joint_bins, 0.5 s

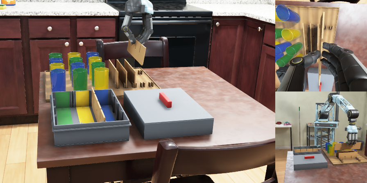R joints -24 59 7 59 -6 66 8, 821 406 949, -6 -2 -100, 92 39 -6, 0, tips 0 -12 175, 30 10 178, 0 10 178, -30 10 178. Torso joints 534. Camera 1056 -1082 1247, -14 93 -33, 99 16 3

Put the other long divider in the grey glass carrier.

156 92 132 197 124 89 112 0 128 128 128 128 128 128 128 128 128 128 128 128 128
